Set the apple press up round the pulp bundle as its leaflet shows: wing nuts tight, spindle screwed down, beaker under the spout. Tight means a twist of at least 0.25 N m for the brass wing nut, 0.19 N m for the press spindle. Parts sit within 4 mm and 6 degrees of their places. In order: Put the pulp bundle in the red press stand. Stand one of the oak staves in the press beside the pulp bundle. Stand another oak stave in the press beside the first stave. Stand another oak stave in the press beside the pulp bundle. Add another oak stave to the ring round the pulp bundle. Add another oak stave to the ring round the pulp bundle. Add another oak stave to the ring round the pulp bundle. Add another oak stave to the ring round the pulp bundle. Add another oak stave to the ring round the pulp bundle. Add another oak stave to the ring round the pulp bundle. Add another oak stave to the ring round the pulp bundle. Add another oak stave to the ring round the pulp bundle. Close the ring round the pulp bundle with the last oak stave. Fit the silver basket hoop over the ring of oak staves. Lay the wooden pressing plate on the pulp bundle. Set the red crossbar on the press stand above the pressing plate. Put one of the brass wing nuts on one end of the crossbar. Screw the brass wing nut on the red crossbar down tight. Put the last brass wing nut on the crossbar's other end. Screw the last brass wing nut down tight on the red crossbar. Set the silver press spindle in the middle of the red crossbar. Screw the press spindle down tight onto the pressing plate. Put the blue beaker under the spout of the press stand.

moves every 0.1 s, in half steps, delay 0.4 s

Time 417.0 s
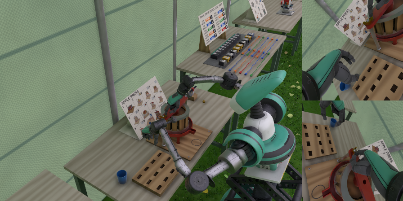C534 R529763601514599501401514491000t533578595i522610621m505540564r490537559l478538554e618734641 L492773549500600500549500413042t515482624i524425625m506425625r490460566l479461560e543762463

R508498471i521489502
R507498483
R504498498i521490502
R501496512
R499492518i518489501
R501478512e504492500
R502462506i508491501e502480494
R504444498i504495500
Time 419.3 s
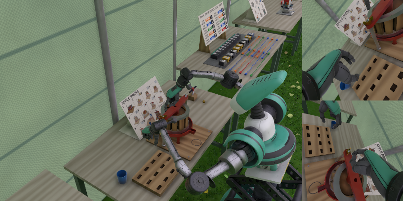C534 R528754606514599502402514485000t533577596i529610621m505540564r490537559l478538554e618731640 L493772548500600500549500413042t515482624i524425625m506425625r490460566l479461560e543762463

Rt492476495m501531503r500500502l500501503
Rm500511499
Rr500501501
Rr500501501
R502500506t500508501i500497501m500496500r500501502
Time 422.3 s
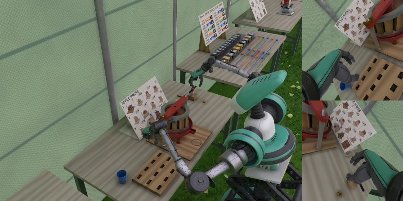C534 R575776699503600500400503503036t515521624i524572625m506572625r490540566l478539560e670750666 L493772548500600500549500413042t515482624i524425625m506425625r490460566l479461560e543762463

R543596539500502502500
R532600528500502502500
R521598519
R513582509
R504562504
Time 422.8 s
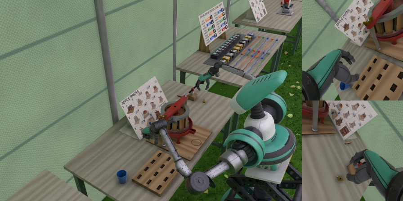C534 R591793714501600500400501507036t515521625i524572625m506572625r490540566l478539560e680755665 L493772548500600500549500413042t515482624i524425625m506425625r490460566l479461560e543762463

R502532498
R500510498
hold
hold
R500502500
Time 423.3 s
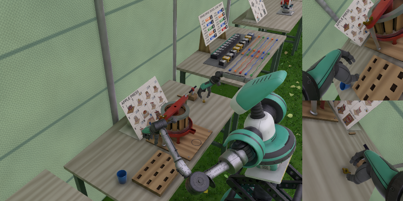C534 R596816719500600500400500508036t515521625i524572625m506572625r490540566l478539560e682761664 L493772548500600500549500413042t515482624i524425625m506425625r490460566l479461560e543762463

R500512504500504500500
R503526508500506500500
R502536506
R502540504
R500534500
R500526500
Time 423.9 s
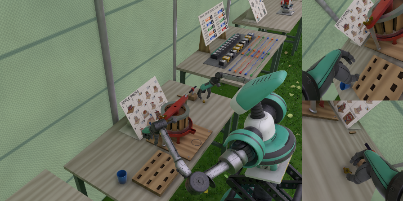C534 R596818719500600500400500509036t515521625i524572625m506572625r490540566l478539560e682762664 L493772548500600500549500413042t515482624i524425625m506425625r490460566l479461560e543762463

R500512500
hold
hold
hold
Rt500504500i500496500m500496500
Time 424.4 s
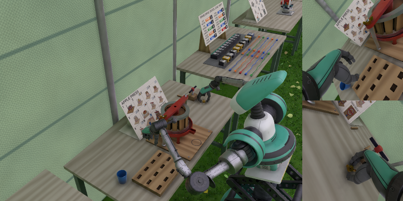C534 R596826720500600500401500510036t515521625i524572625m506572625r490540566l478539560e681764664 L493772548500600500549500413042t515482624i524425625m506425625r490460566l479461560e543762463

R500500500t500505499i500499500m500498500l501500499
R500498500t501511498i500496499m500496499r500500497l501500498
Rt501516496i499494499m500494498l501500497
Rt501513497r500500497
Ri499495499m500495499r500500497l501500497
Rt499489503i501502501m500503502r500500502l500500502
Rt499487503m501505502r500500502
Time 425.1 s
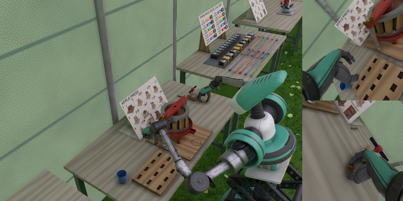C534 R597826720500600500401500510029t515526624i524570625m506569625r490540565l479539559e681764664 L493772548500600500549500413042t515482624i524425625m506425625r490460566l479461560e543762463

Rt500495502m500502501r500500504
Rt501508498i500497499m500496499r500501500l500501500
Rt501516496i499494498m500492498r500500497l500500497
Rt500504500i500495500m500496500r500500501l500500501
Rt499494502i500502501m500500501
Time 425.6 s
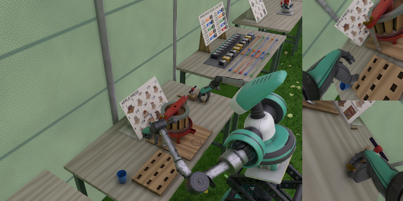C534 R596826720500600500401500510025t515527624i524568625m506567625r490540564l479539558e681764664 L493772548500600500549500413042t515482624i524425625m506425625r490460566l479461560e543762463

Rt500499500i500501500r500500502l500500502
Rt501507498i499498499m500497499r500501498l500500498
Rt501514496i499493498m500494497r500500497l501500497
Rt501513497i499493499m500493498r500500497
Rr500500497l501501498
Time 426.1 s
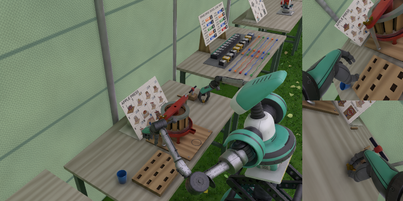C534 R596826720500600500401500510018t515532624i524565625m506563625r490540565l479539559e681764664 L493772548500600500549500413042t515482624i524425625m506425625r490460566l479461560e543762463

Rr500500497l501500498
Rt501511496i499492498m500494498r500500497l500500498
R502496498r500500497l500500498
R502476498l500500498
R500452498500502500500t500512496r499501497l500501498e508478501
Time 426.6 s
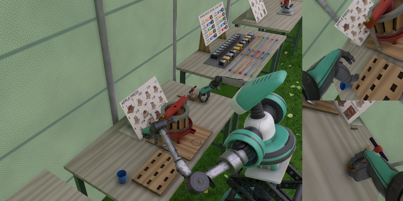C534 R596826720500600500401500510013t516535623i523565625m506561625r490540562l479540556e681764664 L493772548500600500549500413042t515482624i524425625m506425625r490460566l479461560e543762463

R493428492
R487414481500504500500
R477406463500508500500r500501499l500501499
R467402450500512500500
R458406437500514500500
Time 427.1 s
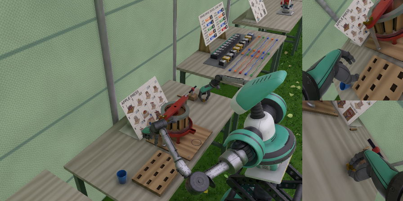C534 R597822720500600500401500511013t516534623i523564625m507561625r490541558l479540553e682763664 L493772548500600500549500413042t515482624i524425625m506425625r490460566l479461560e543762463

R451414429500514500500t501512496r500501499
R449420423500516498500
R449422423500516500500e478478505
R446422421500518500500e470476506
R449422423498518500500e462476507
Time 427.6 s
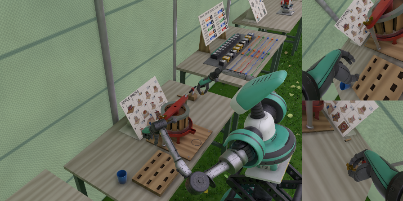C534 R590799710499600500402499518013t515534623i523564625m507561625r490542557l478542551e685756664 L493772548500600500549500413042t515482624i524425625m506425625r490460566l479461560e543762463

R446422421498516500500e454476505
R449424423500516500500
R448422421500516500500
R448424421500518500500
R447424423500518500500
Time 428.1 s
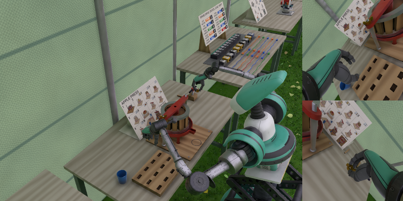C534 R577780691500600500405500532013t515534623i523564625m507561625r490542556l478542551e680751665 L493772548500600500549500413042t515482624i524425625m506425625r490460566l479461560e543762463

R447424423500516500500
R448426421500516500500e421450481
R448438421500516500500
R455470429500516500500
R464508442500512500500
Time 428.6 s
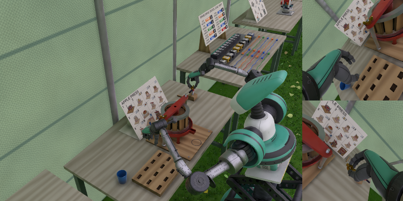C534 R564761672500600500411500546013t515534623i523564625m507561625r490542556l478542551e664744665 L493772548500600500549500413042t515482624i524425625m506425625r490460566l479461560e543762463

R478538467
R489546487500502500500
R500532498
hold
hold
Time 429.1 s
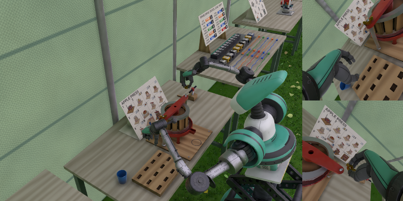C534 R553749655500600500418500557013t515534623i523564625m507561625r490542556l478542551e648736660 L493772548500600500549500413042t515482624i524425625m506425625r490460566l479461560e543762463

hold
hold
R502506500
R506512498
R506514500
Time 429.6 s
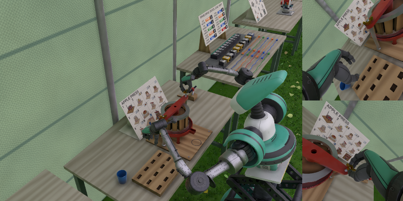C534 R551757652500600500419500558013t515534623i523564625m507561625r490542556l478542551e647739661 L493772548500600500549500413042t515482624i524425625m506425625r490460566l479461560e543762463

R504508502
R500506504
R500506504
R500508504
R500506502
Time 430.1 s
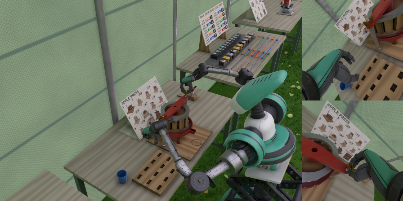C534 R551759652500600500419500558013t515534623i523564625m507561625r490542556l478542551e648740661 L493772548500600500549500413042t515482624i524425625m506425625r490460566l479461560e543762463

R500506500
R502508498
Rt502512497m499495498r500501500
hold
hold
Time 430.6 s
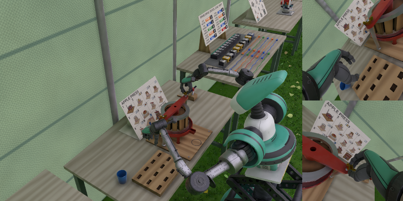C534 R551760653500600500419500558013t515535623i523564625m507561625r490542556l478542551e649740662 L493772548500600500549500413042t515482624i524425625m506425625r490460566l479461560e543762463

hold
R500502500
R500506500e502494500
R500510500
R500508500
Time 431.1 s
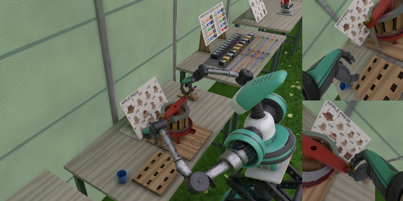C534 R551761653500600500419500558013t516534624i523564625m506561625r490543556l478542551e649741662 L493772548500600500549500413042t515482624i524425625m506425625r490460566l479461560e543762463

R500506500
R500504500
hold
hold
Rt500507498i500497499m500498499
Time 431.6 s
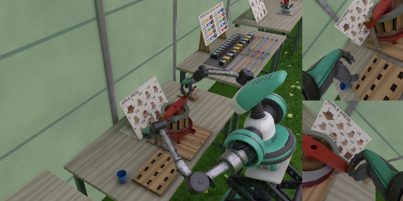C534 R551763653500600500419500558013t516534624i523564625m506560625r490543556l478542551e649740662 L493772548500600500549500413042t515482624i524425625m506425625r490460566l479461560e543762463

R498502500t501500500i500499500m500500501
R498500500t500499500i500501500m500501500
Rt500499500i500502500m500502500
R500498500t500499500i500503500m500503500
R500494500t500498500i500503500m500503500
R500476500t500492500i500506500m500507500r500498503l500499501
R502454500t500491500i500504500m500507500r500497504l501498505
R508434501500496498500t500494500i500502500r500498507l500499504
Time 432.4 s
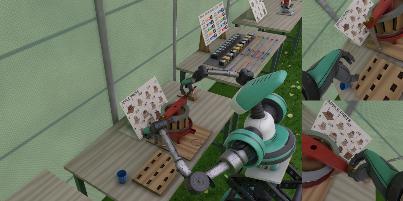C534 R551763653500600500419500558017t516531624i524565625m506562625r490543556l478542551e649741662 L493772548500600500549500413042t515482624i524425625m506425625r490460566l479461560e543762463

R516426505498490496500l500499503
R531446510495480492500r500500504l500500502
R543474513495472488500m501500500
R549502517493470486500r500500502l500500502
R547514515493470488500r500500502
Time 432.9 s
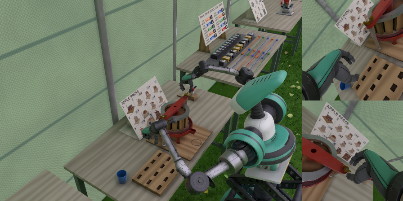C534 R552753653501600500418501557032t516523624i524571625m506570625r490540562l478540555e648738661 L493772548500600500549500413042t515482624i524425625m506425625r490460566l479461560e543762463

R537518513495474490500l500500502
R529514510495480492500
Rl501500501
R506504502
Re504494500
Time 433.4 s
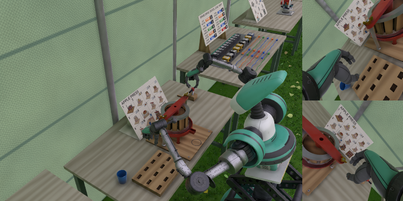C534 R563750656510599496407511536032t515523624i524570625m507570625r490540566l478540558e654738663 L493772548500600500549500413042t515482624i524425625m506425625r490460566l479461560e543762463

hold
hold
hold
Rt504502500i501504501m500501501
Rt528516497i502524500m500514504r500499505l500500501
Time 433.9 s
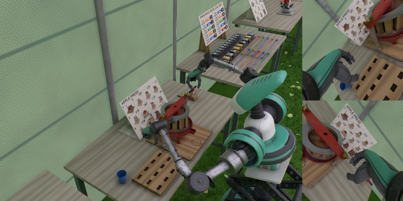C534 R566752657513599495406514530032t515523624i524570625m507570625r490540566l479540559e657739663 L493772548500600500549500413042t515482624i524425625m506425625r490460566l479461560e543762463

Rt547536485i503547492m500541502r498509534l499500517
Rt546553468i502556480m499560492r493551554l492520540
Rt520561457i501547474m498561478r493595532l481563537
Rt493550462i500526481m498538480r495589501l482577512
Rt484529478i500511490l487562486
Rt489511492i500502498m499503498l496526484
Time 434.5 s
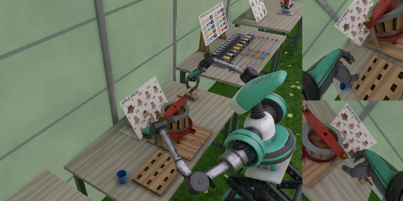C534 R566752657513599495406514530039t543537622i526594625m507587629r490539576l479539563e657739663 L493772548500600500549500413042t515482624i524425625m506425625r490460566l479461560e543762463

Rt498496505i501493507m499474515r500494505l499506494
Rt495488514i502485513m500421512r502451517l503479513
Rt487481518i502474518m501398472r506408493l513435510
Rt479480516i502480513m501426444r507413453l518420477
Rt481489506i501487507m501471445r508453439l513443454
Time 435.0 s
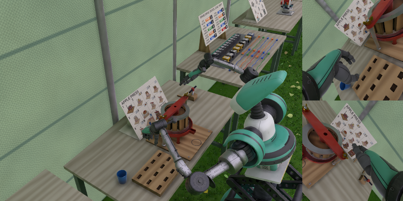C534 R566752657513599495406514530025t557603574i527641600m505646609r483638604l459620588e657739663 L493772548500600500549500413042t515482624i524425625m506425625r490460566l479461560e543762463

Rt489495502i500493504r503490460l507481460
Rt496498499r499500487l503500482
Rt499498499r499500496
R500506498t500498500m500500499l501501497
R502518498502498498500t500498501i500499500
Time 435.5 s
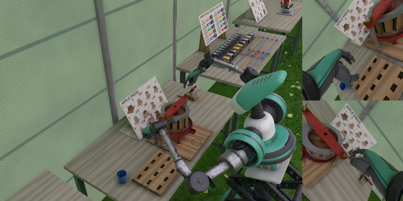C534 R566752657513599495406514530000t535581595i529614620m505540569r491537566l477536565e657739663 L493772548500600500549500413042t515482624i524425625m506425625r490460566l479461560e543762463

R502528498l500500499
R502532500
R500530500
R500526500
R502518500
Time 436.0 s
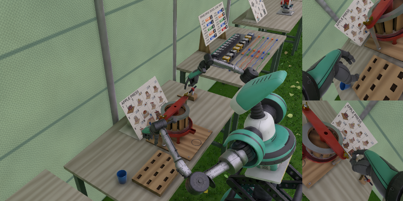C534 R566754657514599496405514529000t533579594i529610622m506540564r490538558l478538555e657739663 L493772548500600500549500413042t515482624i524425625m506425625r490460566l479461560e543762463

R506512500
R516506497
R530502492
R533500482
R528500468
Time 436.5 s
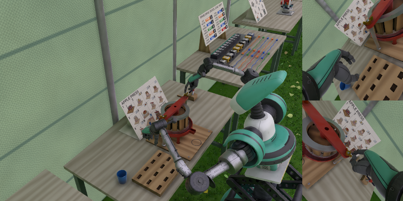C534 R566760657514599496405514529000t533578595i529610622m506540564r490538558l478537554e659742664 L493772548500600500549500413042t515482624i524425625m506425625r490460566l479461560e543762463

R513500457
R495498454i501497501
R477498461i501496501e474488496
R464500472i502497501
R457500489
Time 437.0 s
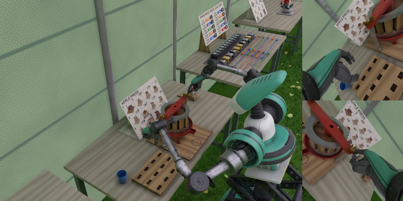C534 R572761652514599496406514530000t533578595i528612621m506540564r490538558l478537554e664743665 L493772548500600500549500413042t515482624i524425625m506425625r490460566l479461560e543762463

R456500507i503501499
R466500524i503503499
R477500538
R495500542i501508498
R511500543i500507498
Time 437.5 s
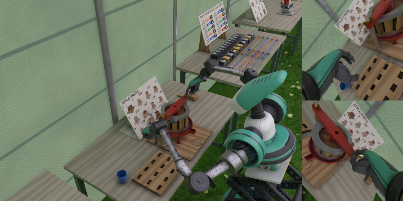C534 R565761646514599496406515530000t533578595i528605623m506540564r490538558l478537554e658742664 L493772548500600500549500413042t515482624i524425625m506425625r490460566l479461560e543762463

R529500536i499506498
R540500523i498504498
R544500505i497500500
R543498487i496497501
R534498472i496498501
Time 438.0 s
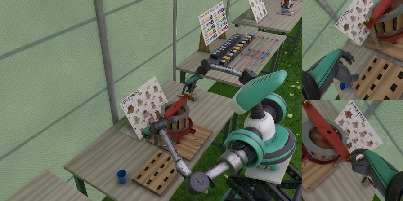C534 R562761655514599496405515529000t533578595i533612621m506540564r490538558l478537554e655742664 L493772548500600500549500413042t515482624i524425625m506425625r490460566l479461560e543762463

R519500461i497497501
R501500456i499496502e496490498
R483500457i500492503
R470500468i501495502
R459502481i504495502
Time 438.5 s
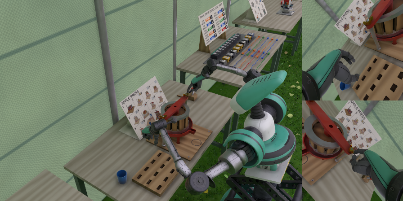C534 R571761654514599496405514529000t533578595i529616619m506540564r490538558l478537554e664744665 L493772548500600500549500413042t515482624i524425625m506425625r490460566l479461560e543762463

R456500499i505498501
R459500517i503500500
R472500532i503502499
R487500543i502505499
R505500546i501506498
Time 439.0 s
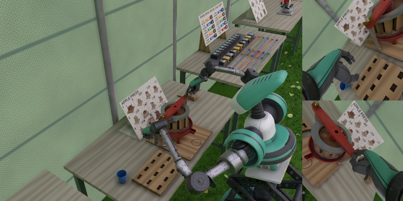C534 R567762646514599496406514530000t533578595i525607622m506540564r490538558l478537554e659742664 L493772548500600500549500413042t515482624i524425625m506425625r490460566l479461560e543762463

R523500543i500506498
R536500530i499505498
R545500513i498503499
R544498493i497500500
R539498477i496499501
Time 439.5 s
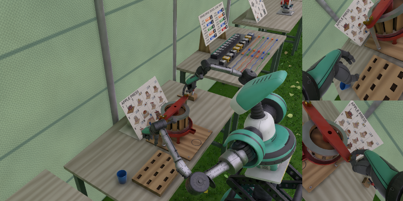C534 R562762654514599496405515528000t533578595i532608622m506540564r490538558l478537554e655742663 L493772548500600500549500413042t515482624i524425625m506425625r490460566l479461560e543762463

R524498464i496498501
R507500455500500500500i497494503e504492500
R489500457i499495502
R473500464i501494502
R462500477i501495502
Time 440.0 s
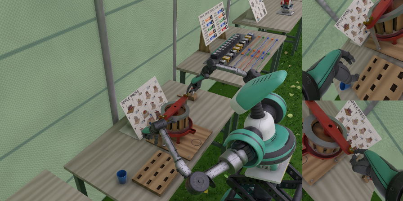C534 R571762654514599496405514529000t533578595i529616618m506540564r490538558l478537554e663744665 L493772548500600500549500413042t515482624i524425625m506425625r490460566l479461560e543762463

R455500493i504498501
R459500513i503500500
R466500528i504502499
R481500541i503503499
R499500548i502505499
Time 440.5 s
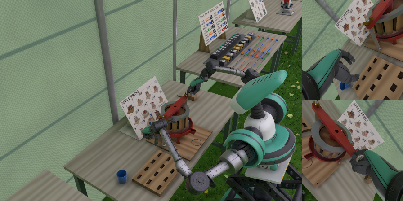C534 R567762646514599496406514530000t533578595i524606623m506540564r490538558l478537554e659742664 L493772548500600500549500413042t515482624i524425625m506425625r490460566l479461560e543762463

R517500543i500506498
R532500534i500507498
R543500519i499505498
R546500501i498502500
R541500483i497499501
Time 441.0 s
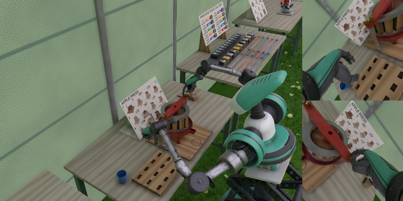C534 R562762653514599496405514528000t533578595i532606623m506540564r490538558l478537554e655742663 L493772548500600500549500413042t515482624i524425625m506425625r490460566l479461560e543762463

R530500468i496498501e522492500
R513500459i496496502
R495500454i499494503
R479500459i502491504
R464500470i501493502
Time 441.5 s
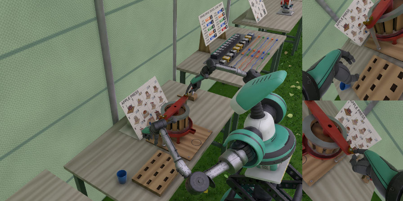C534 R571762654513599496405514529000t533578595i530618618m506540564r490538558l478537554e663744665 L493772548500600500549500413042t515482624i524425625m506425625r490460566l479461560e543762463

R455500489i502496501
R454500505i503499500
R464500525i504502499
R477500538i504505498
R493500545i503508497
